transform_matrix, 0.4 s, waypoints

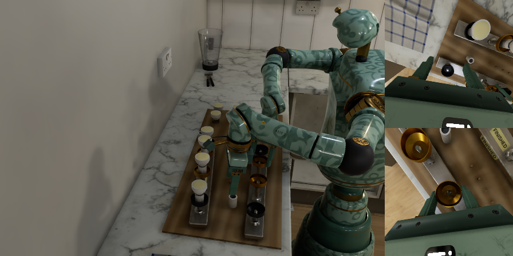R 374 222 1018, 12 30 -95, 93 -36 0, 56. L 451 486 1116, 10 2 -99, 20 -98 0, 72. Base. Camera 373 1375 1821, 18 -84 -51, -98 -20 -1
right matrix: 0.341 0.932 0.121 0.374 0.883 -0.362 0.298 0.222 0.322 0.005 -0.947 1.018; gripper: 0.056
left matrix: 0.974 0.203 0.100 0.451 0.202 -0.979 0.025 0.486 0.103 -0.004 -0.995 1.116; gripper: 0.072
base: 0.000 0.000 0.000

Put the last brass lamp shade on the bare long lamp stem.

right matrix: 0.341 0.932 0.120 0.375 0.883 -0.362 0.298 0.223 0.321 0.005 -0.947 1.020; gripper: 0.051
left matrix: 0.974 0.203 0.100 0.450 0.202 -0.979 0.025 0.485 0.103 -0.004 -0.995 1.116
